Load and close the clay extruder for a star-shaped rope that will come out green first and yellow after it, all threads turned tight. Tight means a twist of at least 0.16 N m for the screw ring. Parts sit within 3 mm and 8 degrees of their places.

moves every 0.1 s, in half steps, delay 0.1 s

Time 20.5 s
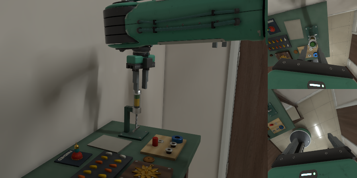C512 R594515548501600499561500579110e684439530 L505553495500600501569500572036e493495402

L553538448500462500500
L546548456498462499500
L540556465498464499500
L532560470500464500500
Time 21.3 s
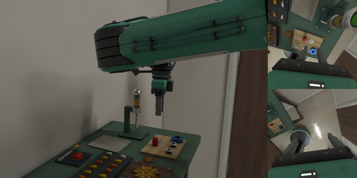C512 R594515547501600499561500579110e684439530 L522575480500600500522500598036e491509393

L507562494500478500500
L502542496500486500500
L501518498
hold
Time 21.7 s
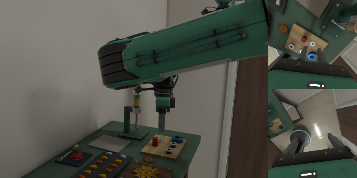C512 R594515547501600499561500579110e684439530 L524589478500600500504500600036e493517392

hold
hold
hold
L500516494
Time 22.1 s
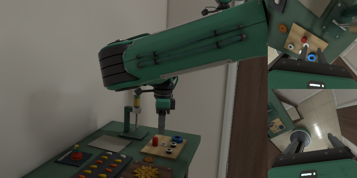C512 R594515547501600499561500579110e684439530 L524589478500600500504500600036e493517392

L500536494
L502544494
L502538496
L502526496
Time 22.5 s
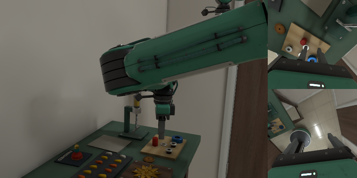C512 R594515547501600499561500579110e684439530 L524595478500600500504500600036e494521392

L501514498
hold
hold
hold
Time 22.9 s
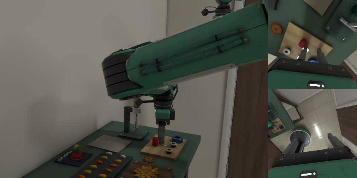C512 R594515547501600499561500579110e684439530 L524599478500600500504500600036e495522392

hold
hold
L502486496
L502470494502502501500e492480499
L501458492502510501500
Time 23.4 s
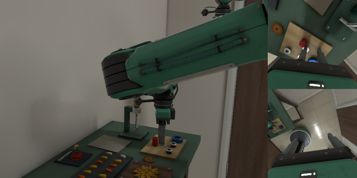C512 R594515547501600499561500579110e684439530 L524597478500600500504500600036e495522392

L503460486500522500500
L506468479500528500500
L509476473500528500500
L509488473500522500500
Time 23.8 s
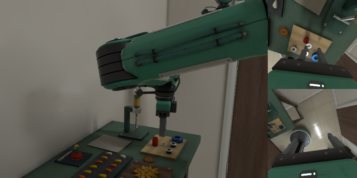C512 R594515547501600499561500579110e684439530 L525590475500600500520500598036e492517390

L507494477500516500500
L504498484
hold
hold
